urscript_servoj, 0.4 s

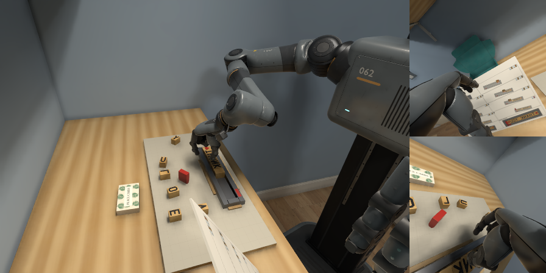R joints 40 70 -57 132 44 -115 129, 467 -280 65, -8 -4 -100, 39 -92 1, 22, tips 16 20 124, 26 72 125, 6 44 73, -13 40 66. L joints 60 71 -27 122 71 -97 55, 558 210 340, 0 0 -100, -100 0 0, 96, tips 17 13 122, 29 -106 123, 6 -107 125, -18 -107 121. Torso joints 595. Base. Camera 794 233 509, -45 -72 -53, -86 51 4
servoj([0.6957, 1.2147, -0.9905, 2.3041, 0.7706, -2.0021, 2.2568]) # right
rq_move(196) # right
set_thumb([0.016, 0.020, 0.124]) # right
set_index([0.026, 0.072, 0.125]) # right
set_middle([0.006, 0.044, 0.073]) # right
set_ring([-0.013, 0.040, 0.066]) # right
servoj([1.0509, 1.2430, -0.4759, 2.1227, 1.2346, -1.6849, 0.9662]) # left
rq_move(0) # left
set_thumb([0.017, 0.013, 0.122]) # left
set_index([0.029, -0.106, 0.123]) # left
set_middle([0.006, -0.107, 0.125]) # left
set_ring([-0.018, -0.107, 0.121]) # left
set_torso([0.595])
set_base([0.000, 0.000, 0.0000])

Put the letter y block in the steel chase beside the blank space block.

servoj([1.0749, 1.2739, -1.2781, 1.9940, 1.3334, -2.0103, 2.6888]) # right
rq_move(197) # right
set_index([0.026, 0.073, 0.125]) # right
set_middle([0.006, 0.044, 0.075]) # right
set_ring([-0.013, 0.041, 0.066]) # right
servoj([1.0449, 1.2436, -0.4773, 2.1262, 1.2314, -1.6807, 0.9679]) # left
set_torso([0.598])
set_base([0.000, 0.000, -0.0001])
